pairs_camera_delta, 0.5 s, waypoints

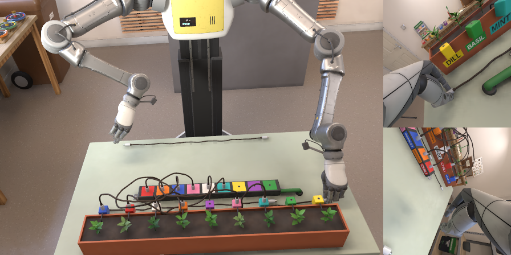R -293 40 1304, -53 65 55, 1 65 -76, 9, tips 16 33 135, 16 68 136, 7 47 80, -11 43 71. L 479 251 1170, 7 81 59, 0 -59 81, 0, tips 17 -39 134, 17 -62 136, 7 -47 73, -11 -45 65. Base. Camera 995, -6 -76 -65

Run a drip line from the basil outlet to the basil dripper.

R: position x=+0 y=+1 z=+0 rotation rx=+0.1 ry=+0.0 rz=+0.0 grip=-1 thumb thumb_x=+0 thumb_y=+0 thumb_z=+0 index index_x=+0 index_y=-1 index_z=-1 middle middle_x=+0 middle_y=+0 middle_z=-1 ring ring_x=+0 ring_y=+0 ring_z=+0 | L: position x=+22 y=-1 z=+9 rotation rx=+2.4 ry=+13.3 rz=-17.5 thumb thumb_x=+0 thumb_y=-6 thumb_z=-2 index index_x=+2 index_y=+11 index_z=-3 middle middle_x=+0 middle_y=+0 middle_z=-2 ring ring_x=+0 ring_y=+0 ring_z=-1 | base forward=+0 left=+0 turn_left=+0.0
